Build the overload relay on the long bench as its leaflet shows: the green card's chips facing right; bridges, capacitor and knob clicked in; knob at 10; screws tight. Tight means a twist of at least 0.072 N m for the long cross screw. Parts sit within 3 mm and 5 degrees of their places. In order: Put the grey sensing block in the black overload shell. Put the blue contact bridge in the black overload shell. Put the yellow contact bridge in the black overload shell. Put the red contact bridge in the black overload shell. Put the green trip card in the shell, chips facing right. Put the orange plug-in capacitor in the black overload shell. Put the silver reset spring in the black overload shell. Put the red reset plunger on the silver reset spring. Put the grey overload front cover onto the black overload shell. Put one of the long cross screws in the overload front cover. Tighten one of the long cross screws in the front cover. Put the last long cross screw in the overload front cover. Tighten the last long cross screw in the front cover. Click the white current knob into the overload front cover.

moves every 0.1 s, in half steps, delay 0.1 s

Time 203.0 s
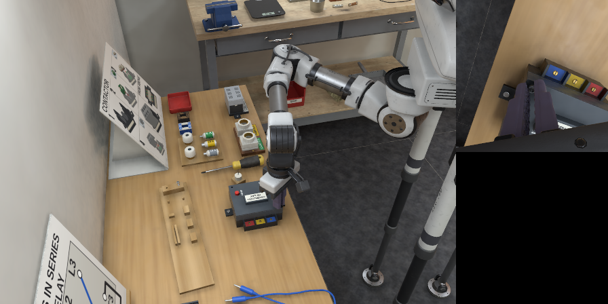C542 R520719437500600500434500425008e532661527

R503500499498618499500
R503500499498618499500
R503500499500618500500e505476497
R503500499501618498500
R503500499501620498500
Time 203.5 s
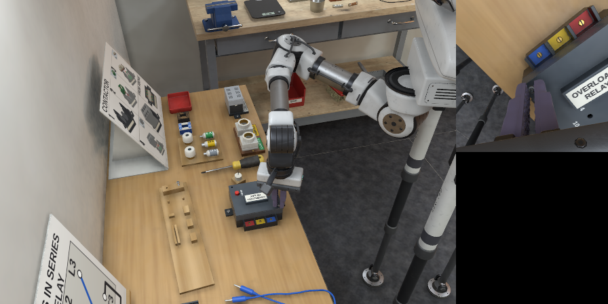C542 R519719437499600500406499535008e533653526

R503500499500620500500
R503502499500618500500
R503500499500618500500e500500500
R503500499500618500500e497510501
R503500499500618500500
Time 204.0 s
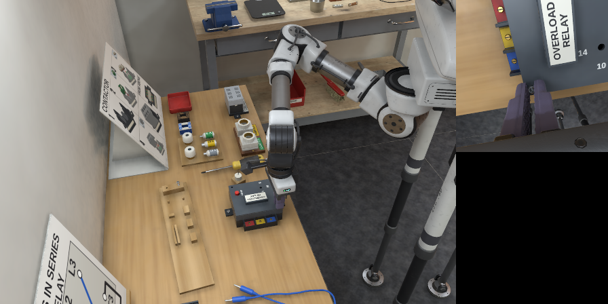C542 R519719437500600500489500599008e535647525

R503500499500620500500e498504499
R503500499500620500500
R503500499499618497500e503488497
R503502499498610499510
R503502499500570500506
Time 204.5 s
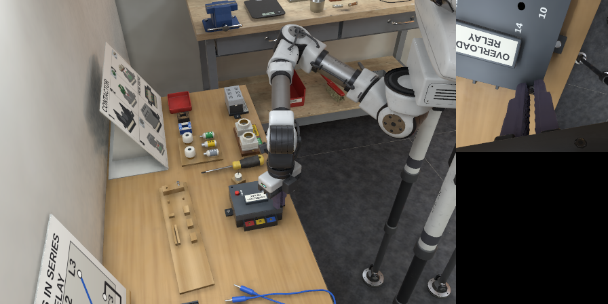C542 R519719437500600500583500556008e535645525

R503500499501526498500
hold
R500500500500492500500
R500500500500452500500
R500500500500408500500
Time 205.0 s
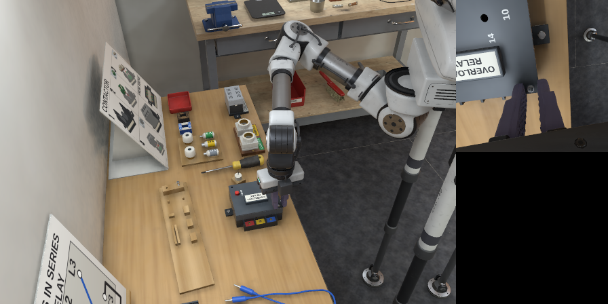C542 R520719437500600500596500529014e536643524

R498500499498386499500
R499500502500380500500e489542509
R499500502500380500500
R500500500500382500500
R498500499500382500500
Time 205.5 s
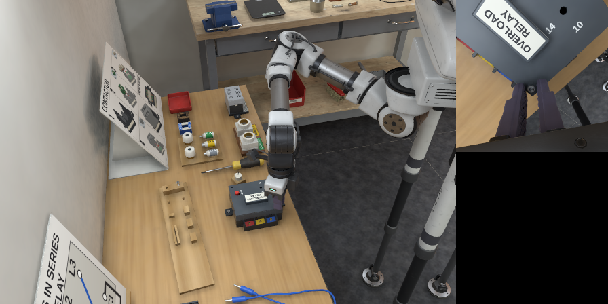C542 R520719437500600500539500592014e533652526

R500500500500380500500
R500500500498380499500
R500500500498382499500
R500500500500382500500
R500500500499382502500
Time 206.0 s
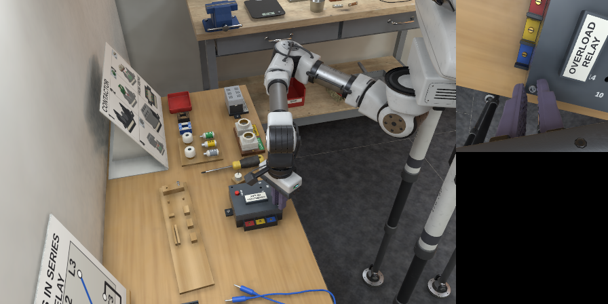C542 R520719437500600500436500577014e532659527

R500500500500382500500e495532503
R500500500500382500500
R498500499500380500500
R500500500500380500500
R500500500500382500500
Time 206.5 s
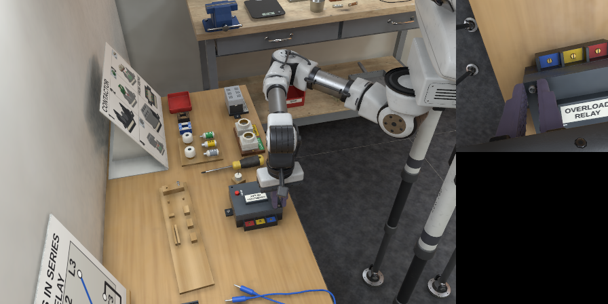C542 R520719437500600500405500468014e531666526

R500500500500382500500
R500500500500382500500
R500502500500380500500
R500500500500380500500
R500500500500382500500
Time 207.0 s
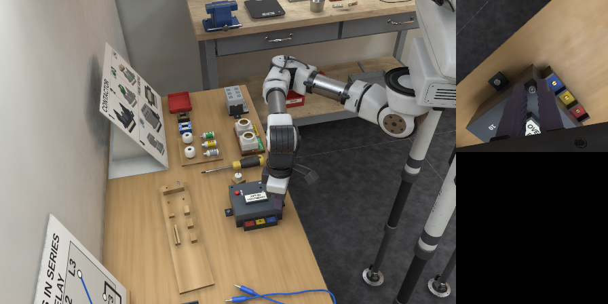C542 R520719437500600500474500404014e530671526

R500500500500382500500
R500500500500382500500
R500500500500380500500e496520494
R500500500500388500486
R500500500500430500500
